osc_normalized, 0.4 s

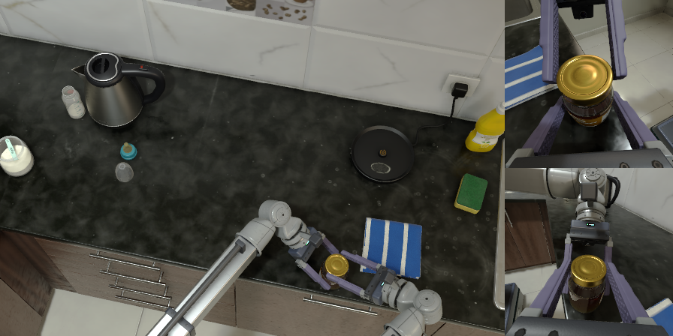R 703 -374 103, 35 86 -37, 93 -38 0, 58. L 706 -367 36, -27 -71 -65, -94 35 0, 69. Camera 142 -257 1728, 43 8 -90, 21 -98 1

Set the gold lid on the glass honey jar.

[-0.004, 0.007, 0.002, -0.003, -0.004, -0.434, -0.20, 0.000, 0.000, 0.000, 0.000, 0.000, 0.000, -0.48]
